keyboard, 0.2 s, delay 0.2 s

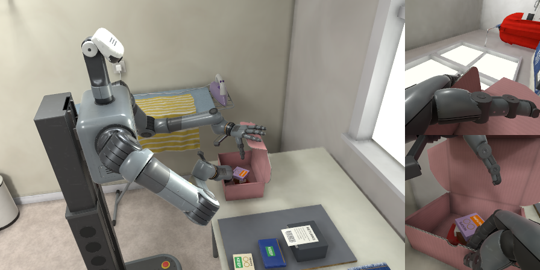R 47 958 1148, -7 84 54, 99 -1 15, 0, tips 17 39 123, 24 53 125, 6 54 124, -13 52 121. L 208 795 1165, 82 49 -30, -20 73 65, 96, tips 95 -4 97, 32 -136 105, 6 -153 101, -22 -144 97. Base. Camera 1034, -3 53 85, 100 5 0

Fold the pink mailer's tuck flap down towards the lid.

L> d4 f12 w1 i1 e1 l2 thumb 5 -7 -9 index 0 -2 -3
